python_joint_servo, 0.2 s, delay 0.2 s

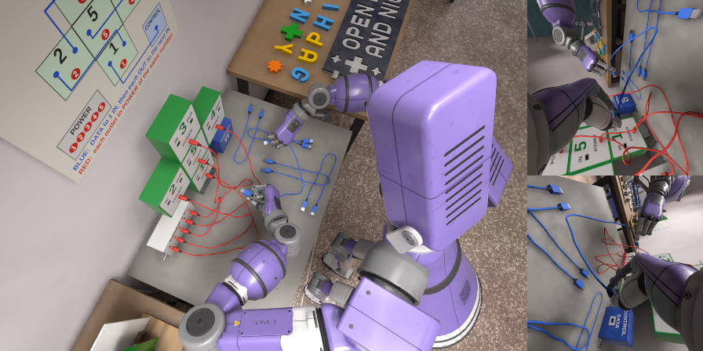R joints 57 59 -48 103 101 -44 -97, 502 -175 118, 56 19 -80, -21 98 8, 0, tips 10 39 123, 26 57 126, 7 45 62, -10 44 55. L joints 104 42 -120 136 -13 -65 33, 441 41 161, 81 15 -57, -20 98 -2, 0, tips 13 -40 125, 15 -64 126, 6 -45 63, -10 -43 56. Torso joints 444. Base. Camera 245 257 1094, 20 -29 -93, -83 -55 -1
right.servo_j([1.001, 1.036, -0.832, 1.792, 1.763, -0.764, -1.694])
right.gripper.move(0.000)
right.move_thumb(0.010, 0.039, 0.123)
right.move_index(0.026, 0.057, 0.126)
right.move_middle(0.007, 0.045, 0.062)
right.move_ring(-0.010, 0.044, 0.055)
left.servo_j([1.821, 0.732, -2.099, 2.376, -0.220, -1.131, 0.570])
left.gripper.move(0.000)
left.move_thumb(0.013, -0.040, 0.125)
left.move_index(0.015, -0.064, 0.126)
left.move_middle(0.006, -0.045, 0.063)
left.move_ring(-0.010, -0.043, 0.056)
torso.move(0.444)
base.move(0.000, 0.000, 0.000)

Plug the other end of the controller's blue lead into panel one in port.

right.servo_j([1.084, 0.864, -0.895, 1.597, 1.713, -0.778, -1.727])
right.move_thumb(0.021, 0.057, 0.116)
right.move_index(0.020, 0.035, 0.116)
left.servo_j([1.863, 0.767, -2.101, 2.228, -0.218, -0.933, 0.609])
left.move_thumb(0.015, -0.052, 0.121)
left.move_index(0.017, -0.051, 0.122)
